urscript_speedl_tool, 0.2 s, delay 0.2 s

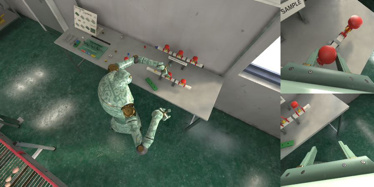R 220 1333 414, 52 79 33, 54 0 -84, 72. L 302 1441 922, 59 81 0, -1 0 -100, 53. Base. Camera 2437, -2 91 42, 100 2 0

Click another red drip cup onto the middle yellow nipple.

speedl(in_tool([0.000, 0.000, 0.000, 0.00, 0.00, 0.00]), a=5) # right
rq_move(89) # right
speedl(in_tool([-0.018, 0.003, 0.032, 0.00, 0.00, 0.00]), a=5) # left
rq_move(154) # left
set_base([-0.001, 0.000, 0.00])
